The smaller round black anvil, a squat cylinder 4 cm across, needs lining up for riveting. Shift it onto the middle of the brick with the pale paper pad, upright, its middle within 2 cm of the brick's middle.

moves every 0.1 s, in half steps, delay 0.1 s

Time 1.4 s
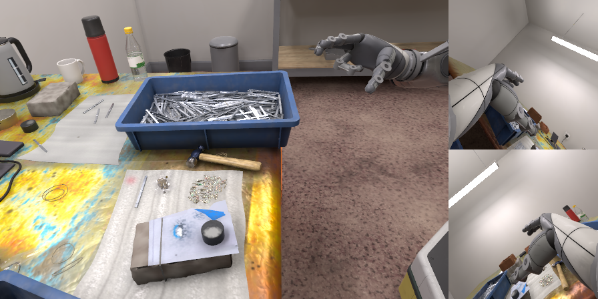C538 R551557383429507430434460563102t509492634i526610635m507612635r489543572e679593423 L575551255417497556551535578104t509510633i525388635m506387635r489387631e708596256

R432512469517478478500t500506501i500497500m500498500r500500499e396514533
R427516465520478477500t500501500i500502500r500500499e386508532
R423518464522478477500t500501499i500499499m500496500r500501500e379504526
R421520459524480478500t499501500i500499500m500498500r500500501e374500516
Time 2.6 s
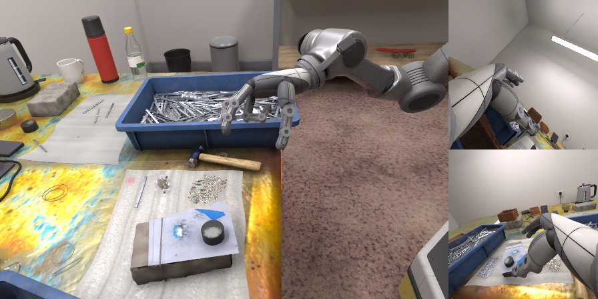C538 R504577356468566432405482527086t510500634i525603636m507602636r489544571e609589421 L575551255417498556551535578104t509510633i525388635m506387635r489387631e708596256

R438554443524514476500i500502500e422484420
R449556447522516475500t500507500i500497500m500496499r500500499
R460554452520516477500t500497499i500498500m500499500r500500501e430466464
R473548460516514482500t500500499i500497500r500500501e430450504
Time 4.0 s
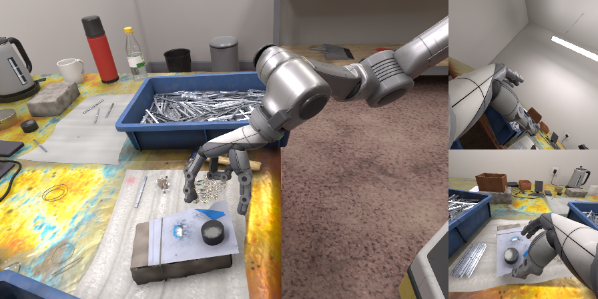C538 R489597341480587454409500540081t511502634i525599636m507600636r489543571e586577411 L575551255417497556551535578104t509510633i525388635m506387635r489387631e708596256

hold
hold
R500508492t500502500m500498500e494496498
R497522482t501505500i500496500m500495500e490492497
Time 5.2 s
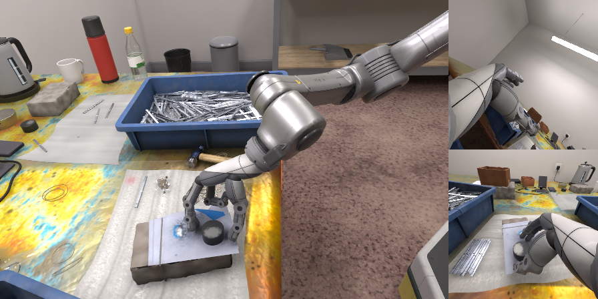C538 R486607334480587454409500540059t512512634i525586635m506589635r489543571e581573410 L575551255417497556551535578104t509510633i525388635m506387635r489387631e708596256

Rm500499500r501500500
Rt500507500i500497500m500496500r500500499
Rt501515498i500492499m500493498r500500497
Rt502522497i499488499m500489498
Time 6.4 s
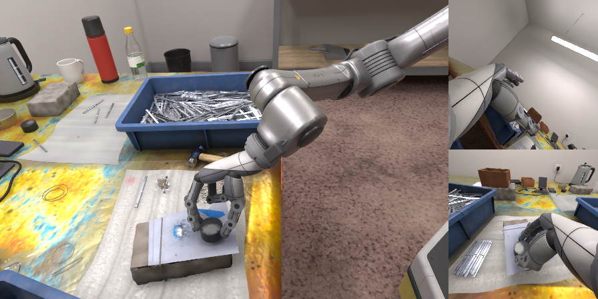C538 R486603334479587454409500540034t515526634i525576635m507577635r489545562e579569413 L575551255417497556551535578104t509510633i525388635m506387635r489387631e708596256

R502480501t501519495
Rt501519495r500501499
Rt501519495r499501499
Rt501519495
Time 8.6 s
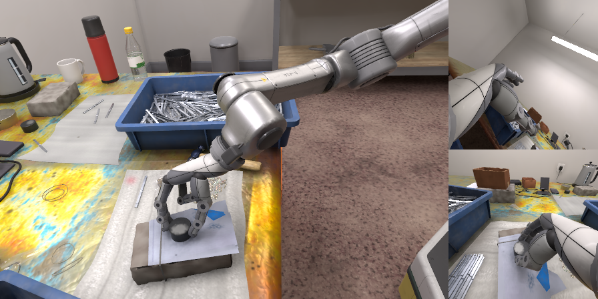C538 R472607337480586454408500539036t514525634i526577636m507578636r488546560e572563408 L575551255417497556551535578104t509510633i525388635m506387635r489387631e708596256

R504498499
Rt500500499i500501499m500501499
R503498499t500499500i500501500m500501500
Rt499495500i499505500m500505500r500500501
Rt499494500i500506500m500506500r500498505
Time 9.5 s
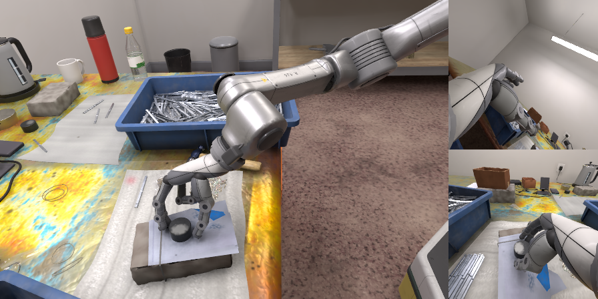C538 R472607337480586454408500539050t513518634i525584636m507584636r489544568e572563408 L575551255417497556551535578104t509510633i525388635m506387635r489387631e708596256

R509474513t499497501i500503500m500503500e501498509
R511462520t499495500i500505500m500504500e504496516
R513450527t500499500i500501500m500501500
R517440534t499495500i500505500m500504500
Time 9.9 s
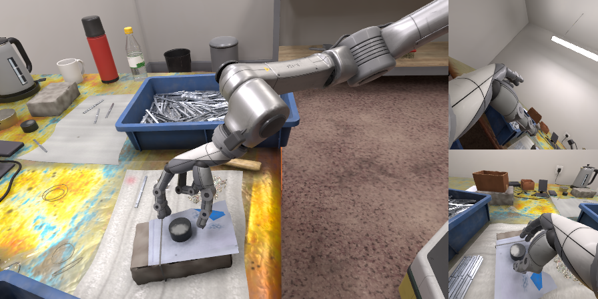C538 R474600341480586454408500540060t512513634i525589636m507589635r489544571e573562413 L575551255417497556551535578104t509510633i525388635m506387635r489387631e708596256

R521430542t500498500i500502500m500502500
R524428545t499495500i500505500m500505500
R522430544t500498500i500502500m500502500e503476545
R521438542t499495500i500505500m500505500e503478539
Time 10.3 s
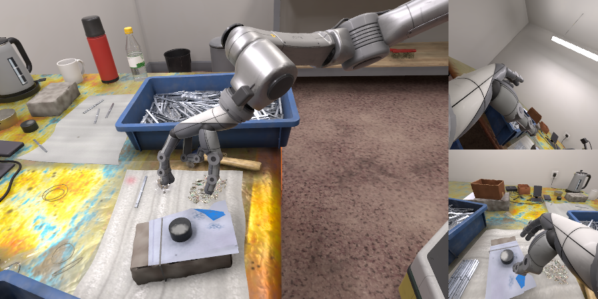C538 R477586349479586454408499540069t512508634i525594636m507593635r489544571e574557424 L575551255417497556551536578104t509510633i525388635m506387635r489387631e708596256

R517448534t500498500i500502500m500503500e503480530
R514458529t499495500i500505500m500506500
R509472519t499493500i500507500m500507500
R506486508t498490500i500510500m500509500
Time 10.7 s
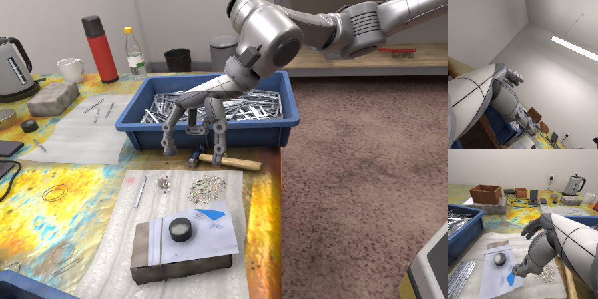C538 R480578355480586454408499540080t511503634i526599636m507600636r489544571e575553430 L575551255417497556551536578104t509510633i525388635m506387635r489387631e708596256

hold
hold
hold
hold
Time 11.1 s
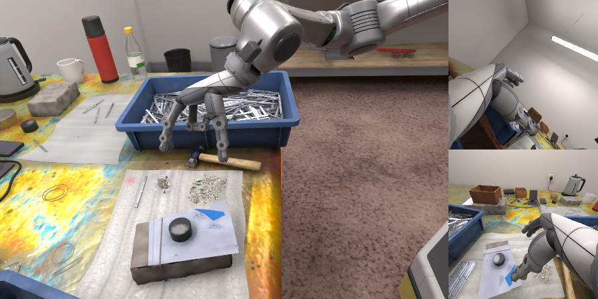C538 R480578356480586454408500539094t510496634i526607636m507606635r489544571e575553430 L575551255417497556551535578104t509510633i525388635m506387635r489387631e708596256

hold
hold
hold
hold
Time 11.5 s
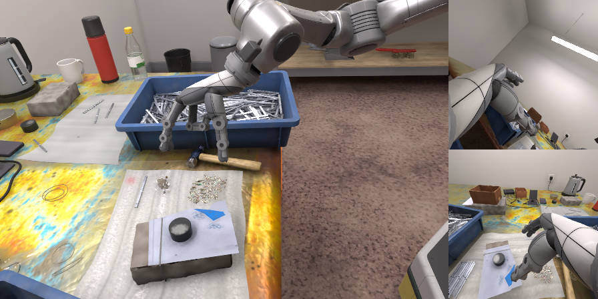C538 R480578356480586454408500539094t510496634i526607636m507606635r489544571e575553430 L575551255417497556551535578104t509510633i525388635m506387635r489387631e708596256

hold
hold
hold
hold
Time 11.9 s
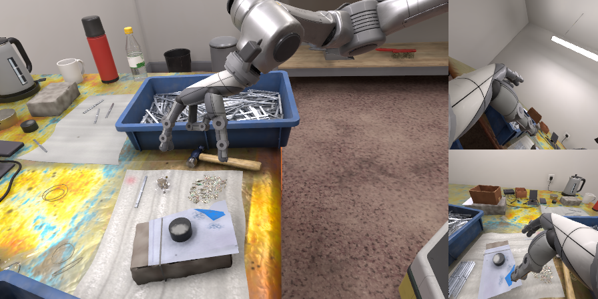C538 R480578356480586454408500539094t510496634i526607636m507606635r489544571e575553430 L575551255417497556551535578104t509510633i525388635m506387635r489387631e708596256

done
